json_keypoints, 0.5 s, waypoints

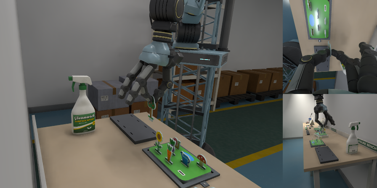R 759 108 203, 9 -6 -99, 83 -55 10, 0, tips 0 -9 175, 30 98 175, 0 10 177, -30 98 175. Camera 1365 375 396, -86 -44 -27, -47 88 5
{"arm": {"points": [748.4, 114.7, 322.2, 750.5, 113.4, 201.8, 767.0, 102.4, 203.8], "thumb": [0.0, -9.5, 174.7], "index": [30.3, 98.3, 175.4], "middle": [0.0, 10.2, 177.2], "ring": [-30.3, 97.6, 175.1]}}

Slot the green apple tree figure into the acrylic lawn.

{"arm": {"points": [808.0, 225.1, 291.8, 810.2, 224.2, 171.4, 826.7, 213.2, 173.5], "thumb": [0.0, 14.1, 162.0], "index": [30.3, 95.6, 175.4], "middle": [0.0, -26.1, 154.4], "ring": [-30.3, 94.0, 176.6]}}
